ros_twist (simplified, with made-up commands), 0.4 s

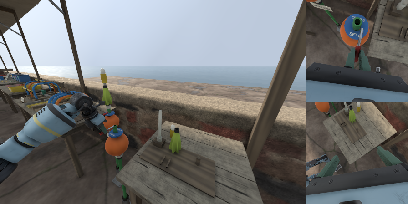R 523 -291 492, 36 46 -81, 86 -50 10, 110. L 540 489 235, 34 -4 -94, -11 -99 0, 13. Base. Head 24 20. Camera 209 38 583, 86 38 -34, 41 -91 0

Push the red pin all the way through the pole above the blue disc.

right_twist: {linear: {x: 0.000, y: 0.000, z: 0.000}, angular: {x: 0.00, y: 0.00, z: 0.00}}
right_gripper: {position: 0.110}
left_twist: {linear: {x: -0.022, y: 0.036, z: -0.095}, angular: {x: 0.00, y: 0.00, z: -0.02}}
left_gripper: {position: 0.000}
cmd_vel: {linear: {x: 0.000, y: 0.000}, angular: {z: 0.000}}
head: {pan: 0.00, tilt: 0.00}
